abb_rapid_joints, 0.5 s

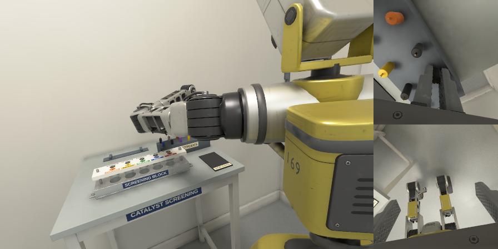R joints 136 33 -105 97 -51 97 -119, 384 -126 279, 0 0 -100, 0 -100 0, 110. L joints 76 55 -65 88 -99 103 107, 483 333 72, 0 0 -100, 97 -22 0, 11. Torso joints 351. Base. Camera -318 195 346, 94 19 -27, 17 -98 -11
T_ROB_R: MoveAbsJ [136.2,32.9,-104.8,96.9,-50.9,97.3,-118.6], vmax, fine, tool0;
T_ROB_R: g_MoveTo 110.0;
T_ROB_L: MoveAbsJ [75.8,55.4,-64.6,88.3,-98.6,103.3,107.2], vmax, fine, tool0;
T_ROB_L: g_MoveTo 10.9;
Set_torso [350.6];
Set_base [0.0,0.0,0.0];

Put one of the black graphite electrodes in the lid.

T_ROB_R: MoveAbsJ [136.3,32.7,-104.7,96.7,-50.7,97.5,-118.5], vmax, fine, tool0;
T_ROB_L: MoveAbsJ [84.7,57.5,-63.6,89.4,-93.3,111.7,105.6], vmax, fine, tool0;
T_ROB_L: g_MoveTo 7.6;
Set_torso [349.3];
